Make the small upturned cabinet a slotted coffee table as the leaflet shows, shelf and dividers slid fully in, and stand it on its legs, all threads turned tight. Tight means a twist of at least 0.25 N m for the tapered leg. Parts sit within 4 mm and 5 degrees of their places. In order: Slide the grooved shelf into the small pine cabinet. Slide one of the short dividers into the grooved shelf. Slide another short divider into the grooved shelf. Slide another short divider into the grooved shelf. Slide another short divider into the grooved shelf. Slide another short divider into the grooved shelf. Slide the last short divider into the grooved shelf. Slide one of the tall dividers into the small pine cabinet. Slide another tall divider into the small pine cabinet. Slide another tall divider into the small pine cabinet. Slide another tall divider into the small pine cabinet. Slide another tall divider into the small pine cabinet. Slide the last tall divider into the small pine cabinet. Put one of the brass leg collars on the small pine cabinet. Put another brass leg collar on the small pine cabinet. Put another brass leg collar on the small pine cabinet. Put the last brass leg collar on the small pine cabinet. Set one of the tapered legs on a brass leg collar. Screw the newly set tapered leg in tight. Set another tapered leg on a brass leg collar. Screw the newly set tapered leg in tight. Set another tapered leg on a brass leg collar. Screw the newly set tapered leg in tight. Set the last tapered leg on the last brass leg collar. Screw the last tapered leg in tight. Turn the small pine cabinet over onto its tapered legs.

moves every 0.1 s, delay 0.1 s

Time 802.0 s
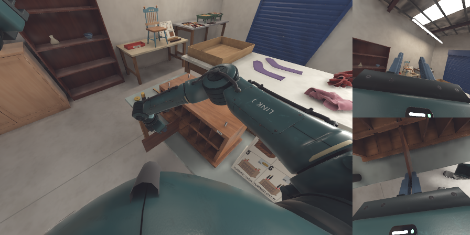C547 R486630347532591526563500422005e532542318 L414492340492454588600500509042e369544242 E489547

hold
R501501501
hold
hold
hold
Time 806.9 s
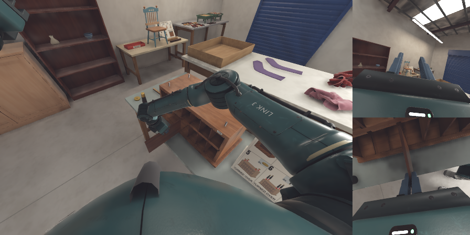C547 R488634348530592525563500422005e534546319 L414492340492454588600500509042e369544242 E489547

hold
R496498496
R493496494
R494492495
R498489497501500500500
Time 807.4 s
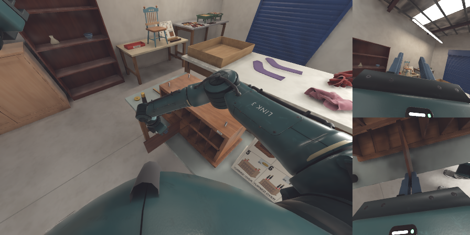C547 R486633347530592525563500422005e533545318 L414492340492454588600500509042e369544242 E489547

R500492499
R500496500
hold
hold
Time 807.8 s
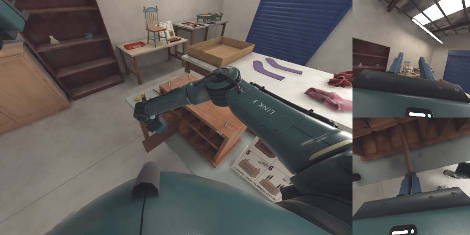C547 R486630346530592525563501422005e533544319 L414492340492454588600500509042e369544242 E489547

hold
R501499501499500500500
R502498503498500501500
hold
R501499501
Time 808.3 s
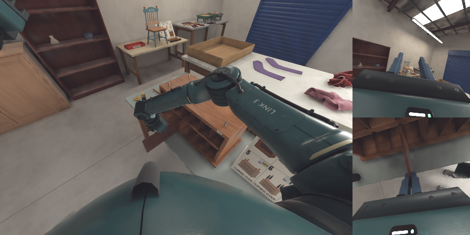C547 R486630347530593524563500422005e534544319 L414492340492454588600500509042e369544242 E489547

R501500500
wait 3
R500501500
R501503501
R502504501500499501500
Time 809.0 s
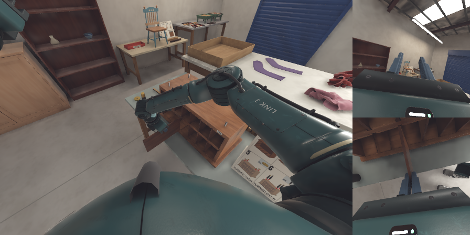C547 R487630347530593524563500422005e535544319 L414492340492454588600500509042e369544242 E489547

R503505502
R502505502499500501500
R501505501
R501504501
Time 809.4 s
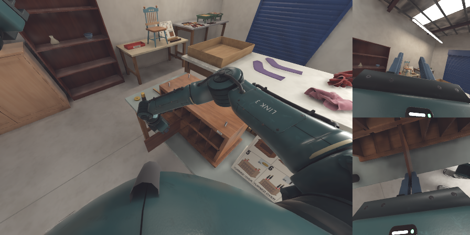C547 R487632348528593523563500423005e536545319 L414492340492454588600500509042e369544242 E489547

R502504501
R502504502
R503503503
R504501503
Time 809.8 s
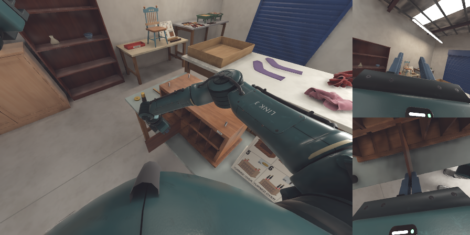C547 R488634349528593523563500423005e536546319 L414492340492454588600500509042e369544242 E489547

R504500503
R504500503
R504500504
R504500504
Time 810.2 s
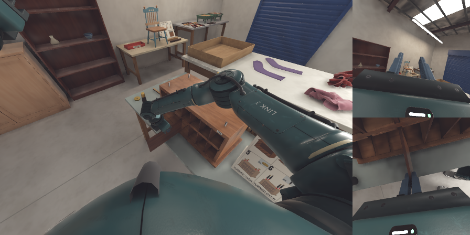C547 R490634350528593523563500423005e538546320 L414492340492454588600500509042e369544242 E489547

R505499504
R505499503e503495501
R504499503
R503499503
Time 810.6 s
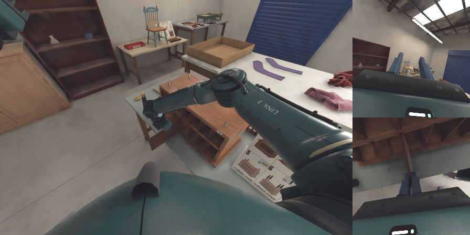C547 R492634352528593523564500423005e539545320 L414492340492454588600500509042e369545242 E489547

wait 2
R500500500
hold
R503500502501500499500
R508499507
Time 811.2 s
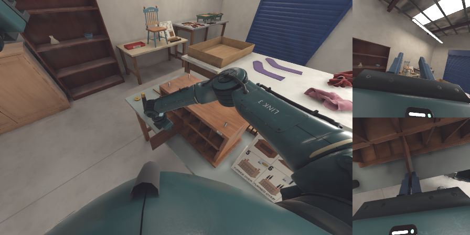C547 R493634352528593523563500423005e539546320 L414492340492454588600500509042e369545242 E489547

R512499511
R514498512501500499500
R516498513
R519498516
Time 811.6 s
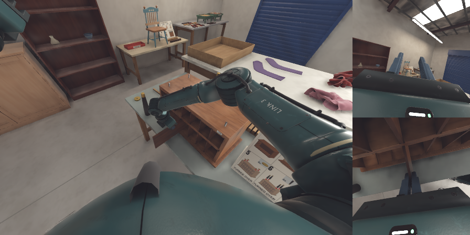C547 R498635357529593524564500423005e544545321 L414492340492454588600500509042e369545242 E489547

R519497516
R517497514
R512497510
R506497505
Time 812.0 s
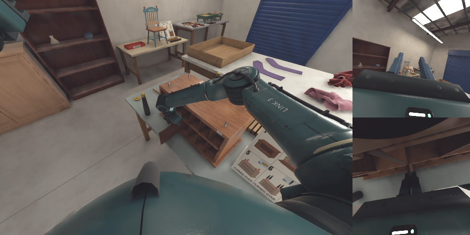C547 R506634363528593524564500423005e549545322 L414492340492454588600500509042e369545242 E489547

R502499502501500499515
hold
hold
R499501498500500499500
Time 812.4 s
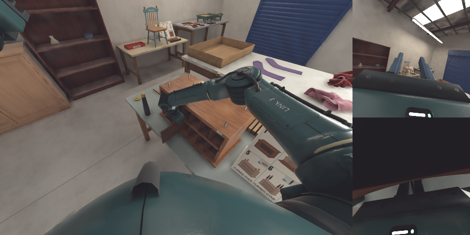C547 R507634364529593525564501423020e549545322 L414492340492454588600500509042e369545242 E489547

R495501495
R487501489501500499500e487498499
R476502481502500498500
R467502473502500497500
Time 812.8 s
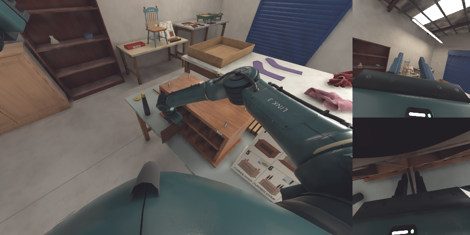C547 R503634361530592526564501423020e543545321 L414492340492454588600500509042e369544242 E489547

R462502468502500497500
R461502468503500497500e463507489
R461503469503500497500e465511486
R464503471502500497500e470517484
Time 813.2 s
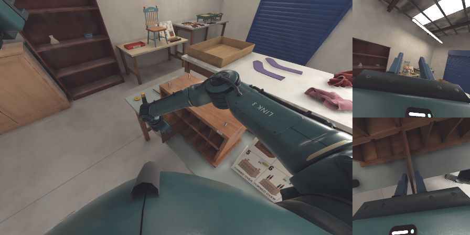C547 R486635347535589529564500423020e528548316 L414491340492454588600500509042e369544242 E489547

R476502475502500498500e482518489
R494504480502499498500e496512496
R510503492502499498500e508504503
R519501507501500499500
